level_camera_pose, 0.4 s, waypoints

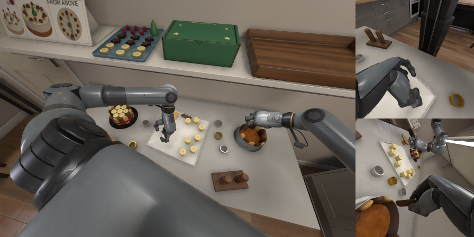R 371 512 317, -3 90 44, -96 -15 24, 8, tips 17 33 124, 24 58 125, 6 57 125, -13 40 64. L -94 549 272, -56 82 -13, -59 -28 76, 18, tips 17 -22 107, 26 -70 109, 6 -43 75, -13 -40 67. Base. Head 30 56. Camera 660, 0 83 56, 100 0 0
R593628329497590544404485524008t500500500i500500500m500500500r500500500 L476637318444582487441472576018t500500500i500500500m500500500r500500500 B500500500 E500500

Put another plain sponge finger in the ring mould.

R593628329497590544404485524000t501504499i500497499m500499500 L481644337472595515486481597018t500499500
